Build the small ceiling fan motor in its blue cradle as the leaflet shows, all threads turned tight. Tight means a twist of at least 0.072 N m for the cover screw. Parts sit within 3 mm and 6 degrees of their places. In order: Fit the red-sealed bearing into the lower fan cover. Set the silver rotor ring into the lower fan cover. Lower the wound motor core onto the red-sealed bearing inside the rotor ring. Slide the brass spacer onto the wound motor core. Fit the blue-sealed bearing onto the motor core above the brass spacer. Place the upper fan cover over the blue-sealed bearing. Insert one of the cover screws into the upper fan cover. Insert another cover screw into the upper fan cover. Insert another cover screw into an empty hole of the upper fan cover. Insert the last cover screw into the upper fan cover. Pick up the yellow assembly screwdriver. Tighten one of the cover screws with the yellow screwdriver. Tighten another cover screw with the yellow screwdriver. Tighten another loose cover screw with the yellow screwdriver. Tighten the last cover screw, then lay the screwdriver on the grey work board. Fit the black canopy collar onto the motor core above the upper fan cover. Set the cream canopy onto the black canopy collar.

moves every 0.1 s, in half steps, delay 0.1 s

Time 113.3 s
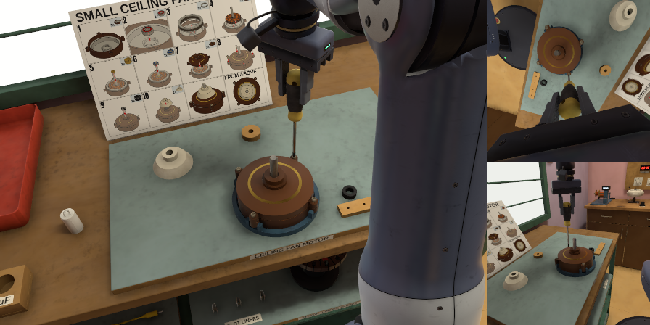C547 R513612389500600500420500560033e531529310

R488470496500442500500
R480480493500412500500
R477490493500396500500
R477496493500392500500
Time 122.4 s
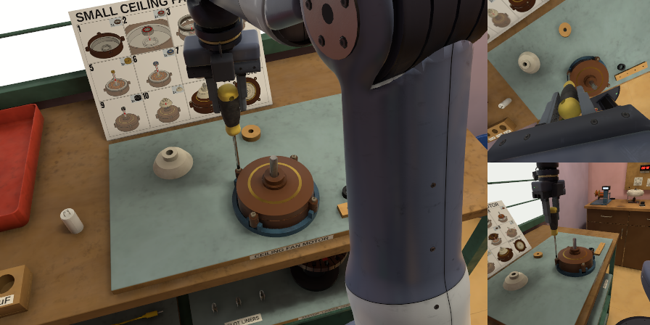C547 R486613383500600500599500484033e523530311

R504502500499620503500
R502502499501620502500
R501502497500618500500
R501502497501620502500
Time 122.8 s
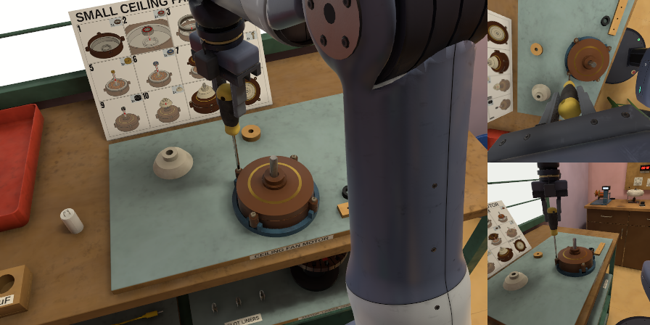C547 R486613383500600500549500413033e523530310

R501502497501618502500
R501502497499620503500
R501502497499620503500
R501502497501620502500
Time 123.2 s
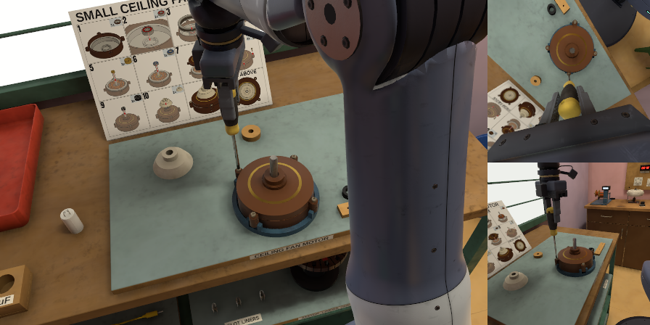C547 R487613382500600500464500407033e523530310

R499502498501620502500
R499502498501618502500
R499502498501618502500
R499502498501618502500
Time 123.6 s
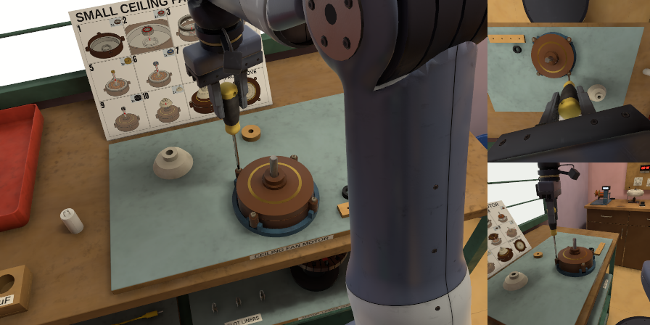C547 R486613382500600500405500469033e523530310

R497502499501620502500
R498502501501620502500
R498502501501618502500
R498502501501618502500
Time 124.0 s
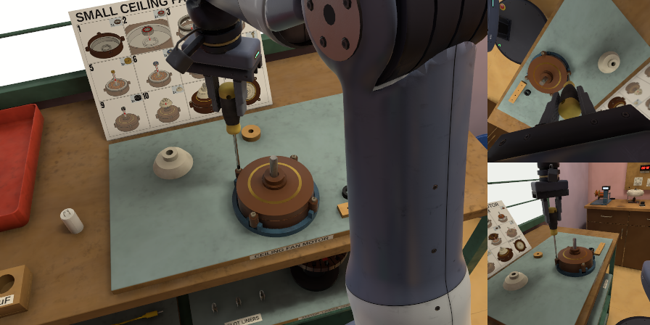C547 R486613382500600500416500554033e523530310

R498502501501618502500
R501502502501620502500
R501500502501610502500
R501494502501572502500
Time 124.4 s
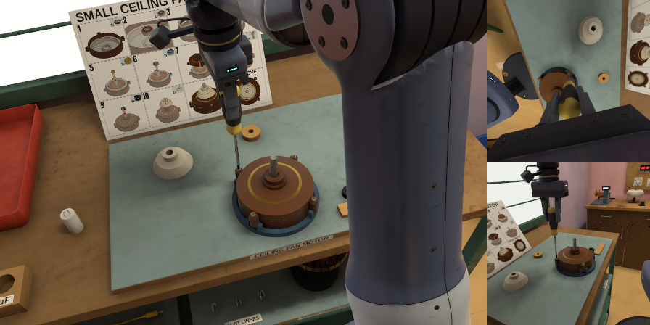C547 R485613382500600500486500599033e523530310

R500488500500518500500
R502488499500456500500
R502494496500408500500
R502498496500388500500
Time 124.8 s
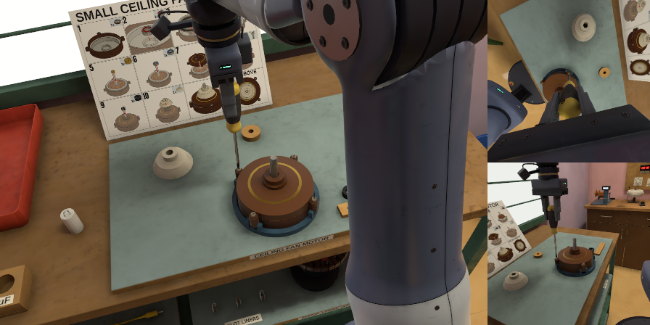C547 R485611382500600500463500593033e523530310

R502498499500382500500
R502500499500382500500
R503500498500380500500
R504498500502382499500
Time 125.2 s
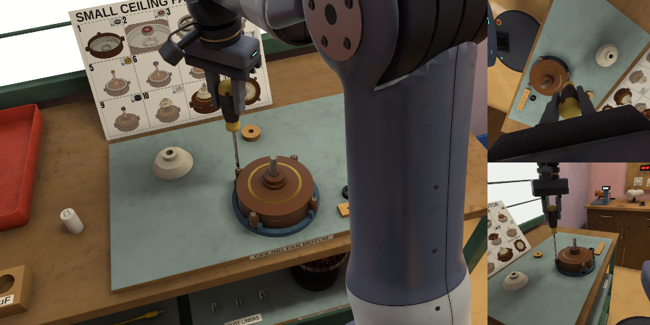C547 R486612382500600500404500529033e523530310

R504498500502384499500
R504500500499382498500
R504500500499382498500
R503500501500380500500
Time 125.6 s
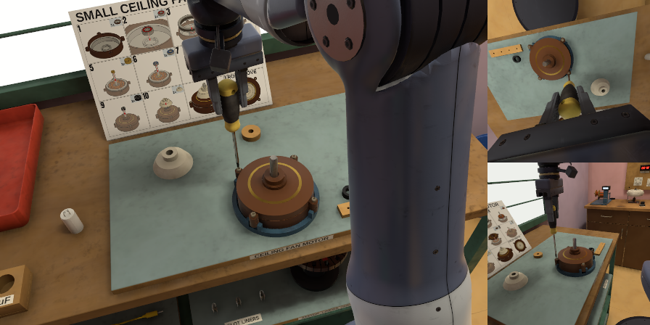C547 R486612382500600500416500446033e523530310

R503498501500380500500
R503498501500384500500
R501498502500382500500
R501498502502384499500
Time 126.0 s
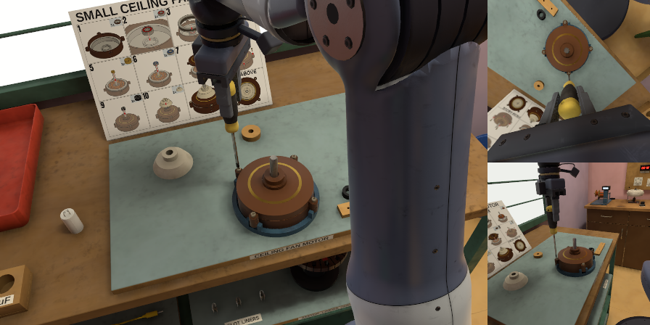C547 R486612382500600500490500400033e524530310

R501500502502382499500
R501498502500382500500
R498498501500384500500
R498498501500382500500
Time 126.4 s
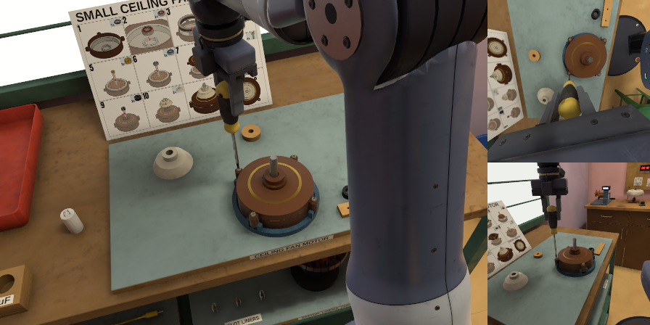C547 R486612383500600500571500429033e523530310

R500500500502382499500
R500500500502382499500
R499498498500390500500
R499502498500430500500
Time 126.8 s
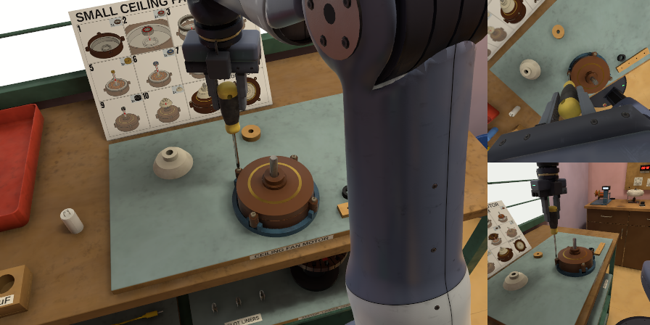C547 R486612383500600500600500508033e523530310

R500506500
R502506499500496500500
R502506499
hold
